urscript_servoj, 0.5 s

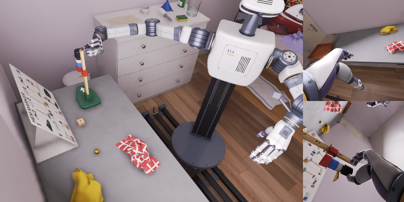R joints 119 119 -113 69 -4 63 -2, 368 -751 292, 93 -36 7, 35 93 14, 41, tips 15 18 124, 24 75 126, 6 75 126, -10 40 66, -21 39 60. L joints 64 36 -35 102 62 -90 43, 596 141 288, -6 -33 -94, -99 16 0, 96, tips 15 12 123, 21 -106 124, 4 -106 125, -13 -107 122, -28 -104 102. Torso joints 694. Base. Camera 1238 -129 991, -69 -18 -70, -35 93 10
servoj([2.0798, 2.0766, -1.9683, 1.2057, -0.0722, 1.1020, -0.0366]) # right
rq_move(145) # right
set_thumb([0.015, 0.018, 0.124]) # right
set_index([0.024, 0.075, 0.126]) # right
set_middle([0.006, 0.075, 0.126]) # right
set_ring([-0.010, 0.040, 0.066]) # right
set_little([-0.021, 0.039, 0.060]) # right
servoj([1.1115, 0.6235, -0.6145, 1.7868, 1.0833, -1.5749, 0.7562]) # left
rq_move(0) # left
set_thumb([0.015, 0.012, 0.123]) # left
set_index([0.021, -0.106, 0.124]) # left
set_middle([0.004, -0.106, 0.125]) # left
set_ring([-0.013, -0.107, 0.122]) # left
set_little([-0.028, -0.104, 0.102]) # left
set_torso([0.694])
set_base([0.000, 0.000, 0.0000])

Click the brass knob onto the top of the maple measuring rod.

servoj([1.8419, 2.2615, -1.7764, 1.7610, -0.1089, 0.5863, 0.2740]) # right
rq_move(154) # right
set_thumb([0.015, 0.020, 0.124]) # right
set_index([0.023, 0.074, 0.125]) # right
set_middle([0.006, 0.073, 0.124]) # right
set_little([-0.021, 0.038, 0.060]) # right
servoj([1.1095, 0.6233, -0.6157, 1.7865, 1.0814, -1.5730, 0.7557]) # left
set_torso([0.695])
